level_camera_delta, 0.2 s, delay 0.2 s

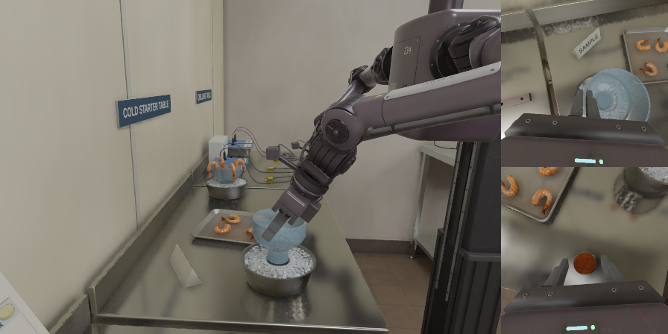R 176 376 1112, -41 91 -12, -28 0 96, 62. L 44 295 610, -49 85 21, 39 0 92, 5. Base. Camera 435, 0 25 97, 100 -2 0

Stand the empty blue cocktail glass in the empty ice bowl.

R500520500500500500500 L501522501500500500499 B500500500
